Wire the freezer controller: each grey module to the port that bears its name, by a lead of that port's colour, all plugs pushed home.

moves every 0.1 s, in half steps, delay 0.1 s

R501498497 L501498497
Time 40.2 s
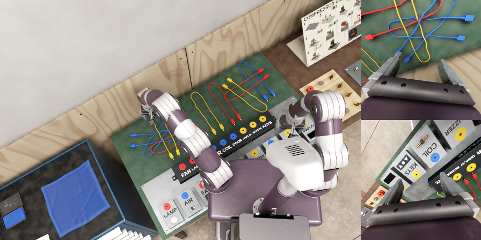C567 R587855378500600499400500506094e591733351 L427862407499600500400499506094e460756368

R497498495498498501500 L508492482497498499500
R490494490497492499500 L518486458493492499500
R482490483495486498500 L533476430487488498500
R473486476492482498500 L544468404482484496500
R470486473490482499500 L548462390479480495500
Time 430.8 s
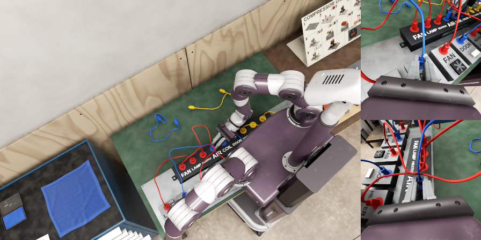C567 R500874367436556447436500577015e535772399 L463874309514557581599501483015e472777277

L503492501
L504490503
hold
L506496503
L506502503
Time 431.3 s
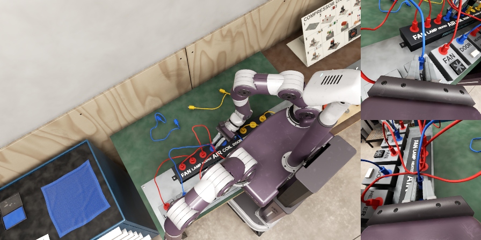C567 R500874367437557447436500577015e535772399 L463873309514558580599500483015e473775278

L504508503
L505512504
L505516504
L506514506
hold
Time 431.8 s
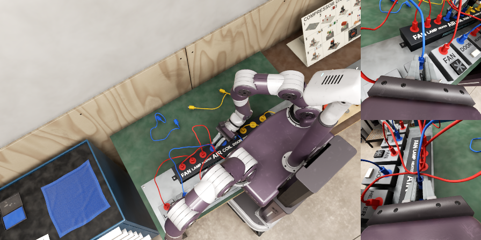C567 R500874367437557447436500577015e535772399 L463874309513557581599501483015e472776277

hold
hold
R500510500 L506512506
R499516498 L504516507
R495520496 L506520511
R495520496 L507524512
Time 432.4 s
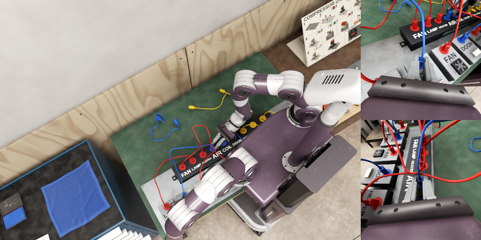C567 R500875367437557447436500577015e535773399 L463875309513557581599501483015e472777277

R498518496 L505526509
R500514500 L504526507
hold
L505524509
hold
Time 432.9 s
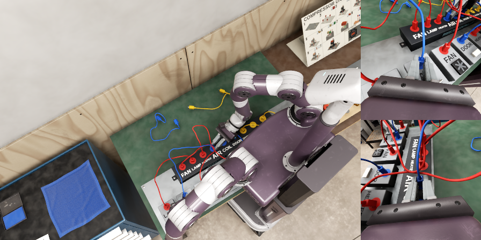C567 R500876367436556447436500577016e534775399 L463875309513555582599501483015e472779277

R500510500
hold
hold
hold
hold
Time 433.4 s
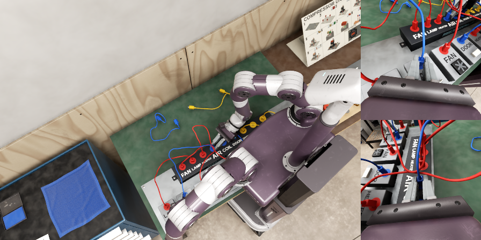C567 R500876367436556447436500577015e534775399 L463875309513556582599501483015e472779277

R499504503 L506512503
R497498504 L507500501
L507498501
hold
hold
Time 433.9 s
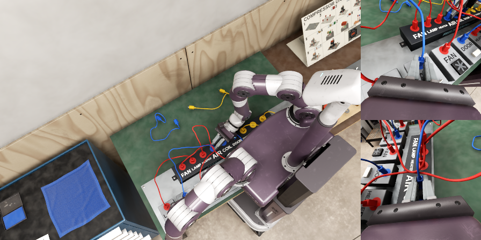C567 R500876367438558447435501576015e534774399 L463875309513557581599501484015e473777277

hold
hold
hold
hold
hold
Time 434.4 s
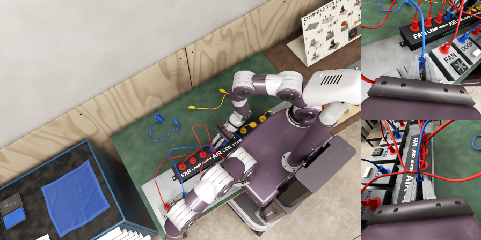C567 R500876367438558447435501576015e534774399 L463875309513557581599501484015e473777277

hold
hold
hold
L507504501
L507510505
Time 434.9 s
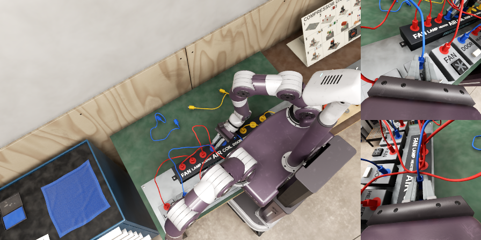C567 R500876367438558447435501576015e534774399 L463875309513557581599501484015e473777277

L508512507
L509514509
L510514506
L511514503
L510514501
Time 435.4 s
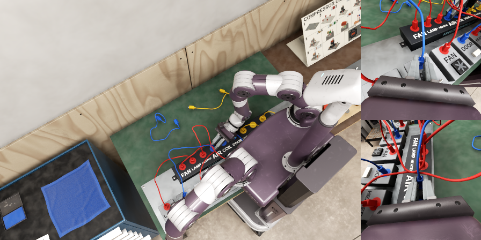C567 R500876367438558447436500576015e534774399 L463875309512556582599502484015e473778276

L507514501
L503514501494504497500
L499514503
L497514504
L497514506
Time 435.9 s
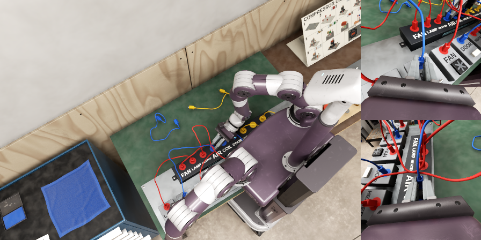C567 R500876367438557447436500576015e534774399 L463875309514556582599501483015e472778277

L499514507
L500514509
R500498504 L503514510
L505514509
L506514506
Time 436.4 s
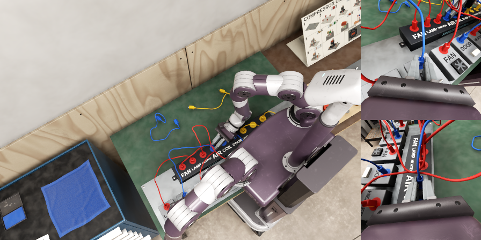C567 R500876367437558447436500577015e534774399 L463875309514556582598501482015e472778277

hold
hold
R499502503497502506500 L504516507487500500500
R501508502492502511500 L505518509479500502500
R501514502493500508500 L504522512
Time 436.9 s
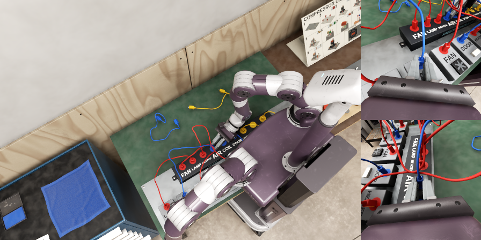C567 R500876367435554447436500577015e534777400 L463875309513559580599501483015e472775278

R501518502 L504526512489502501500
R498518501 L505528509493502499500
R497518499500500500500 L503528505
L504526507
L505526509
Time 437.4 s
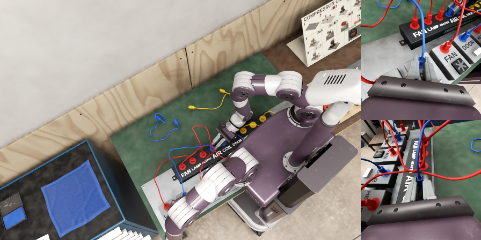C567 R500876367435552445436500577016e533777400 L463875309513561578599501483015e472775279

hold
hold
R499506503 L505512504
R497498504 L507500501
R498496505 L507498501
hold
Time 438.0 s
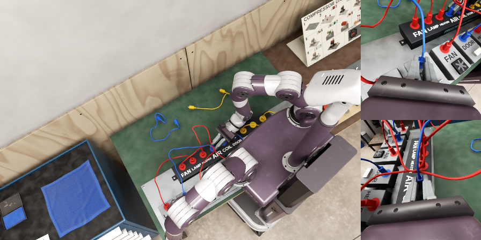C567 R500876367435552445436500577015e534777400 L463875309513562577599501483015e473774279

L508498498
hold
hold
hold
R499498503501500502490 L504500500500502500500
R501500502500500500515 L504500503500502500515
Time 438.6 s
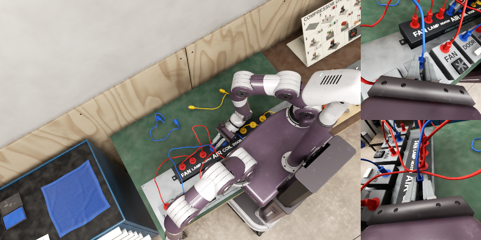C567 R500876367435552445436501576015e534777401 L463875309512564576599501483015e473773279

hold
R503502501
L500500500500500500500
R504500503 L500498496
R517488514 L499486482
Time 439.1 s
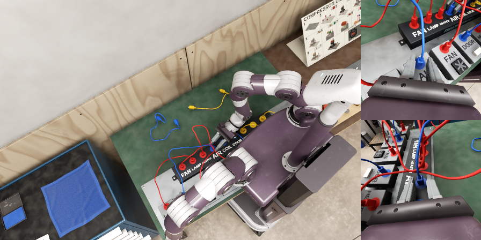C567 R500876367435553445436501576030e534777401 L463875309513563576598501483030e473773279

R532474526 L497468465
R545456537 L494446451
R550440541 L491430446501496497503
R540426533507494505500 L493416461506484490500
R525420521515488510500 L494410485509466484500
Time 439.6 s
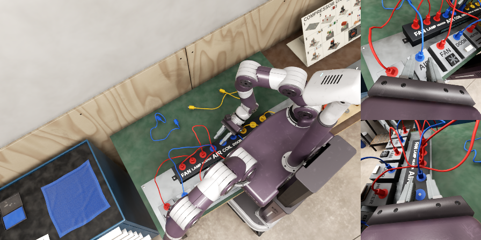C567 R509866375435553445436500577030e543764410 L461863298512563577599500485033e478765277

R511422512523482517500 L493414508513444473500
R504430512532478521500 L489422526515426465500
R502438517536474521500 L487432543516418462500
R503446523538472520500 L486444555515416460500
R503458535542474518500 L484458568513416457500
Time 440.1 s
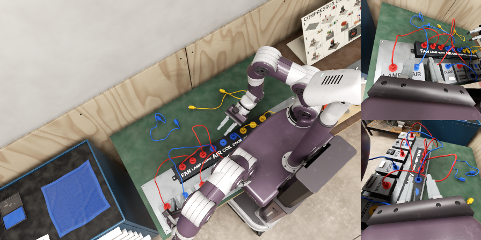C567 R511849378436556447426474562030e554748407 L459844302484556582591476534033e488751280

R503468544544476519500 L482468580516418453500
R502478554548478517500 L481476595519420451500
R502488563550480516500 L481484604523422449500
R505500572552480513500 L485492611528426446500
R506508579553480510500 L488500613530428445500e503476598
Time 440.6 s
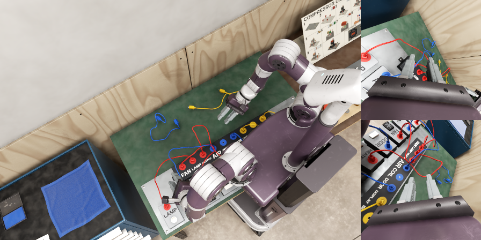C567 R511841390436565459423442527030e566737405 L453836324452558566529440574033e496737298

R506516583552480508500 L493506613532428446500
R508524582551478506500 L498508610534430450500
R508530582549476503500 L502512606534430454500
R508534578546474500500 L507516601534432457500
R509538575544474497500 L508518598533432460500
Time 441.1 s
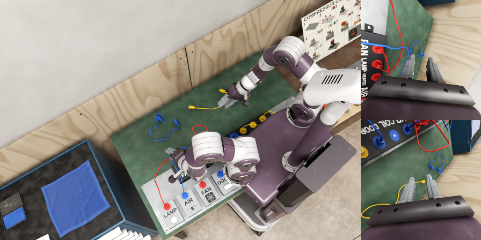C567 R513846411438575479427434482030e570738408 L450838353444566550454425547033e496732324

R509540572543474495500 L509518597532430462500
R507542569541476496500 L515518594532428467500
R507544567539476497500 L518520593532426471500
R507548564540478494500 L522526591533422473500
R508552561541480492500 L525534589533420473500
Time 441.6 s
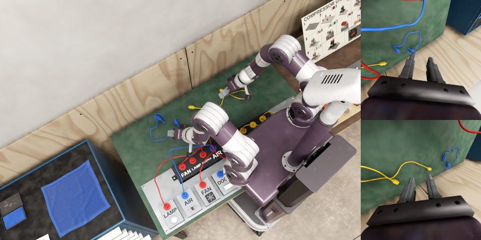C567 R515857430443582494435450442030e568746415 L452843378439572533421441482033e501734348

R506554558541484492500 L527540588533418473500
R506558554540488490500 L527548588536418474500
R506562549542490489500 L531554590539420475500
R505566543543494491500 L530556589540426478500
R504554529535496493500e507570476 L525546571533442485500
